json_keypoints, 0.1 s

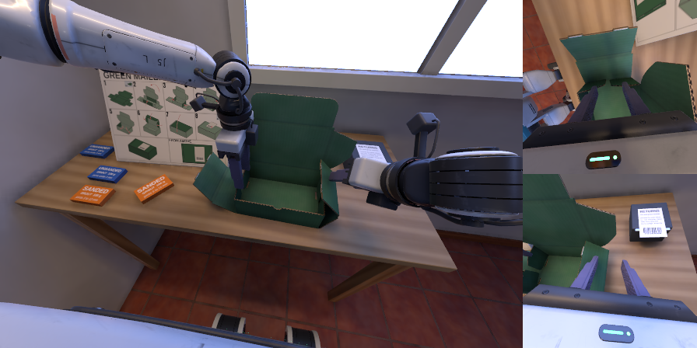R 462 -159 913, 66 11 -75, -7 -98 -20, 55. L 470 111 883, 2 0 -100, 100 -6 2, 59. Base. Head 8 47. Camera 148 11 1244, 68 10 -73, 14 -99 0
{"right": {"points": [383.7, -172.4, 1002.9, 465.0, -122.6, 920.9, 459.9, -196.2, 905.8]}, "left": {"points": [467.8, 110.8, 1003.4, 509.7, 108.5, 884.2, 431.1, 113.2, 882.6]}, "base": [0.0, 0.0, 0.000], "head": [0.141, 0.820]}

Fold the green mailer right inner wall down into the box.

{"right": {"points": [382.9, -141.2, 986.8, 467.0, -90.9, 907.9, 462.5, -164.6, 892.2]}, "left": {"points": [466.5, 111.4, 996.5, 507.8, 109.2, 877.1, 428.9, 113.9, 875.9]}, "base": [-0.1, 0.1, 0.000]}
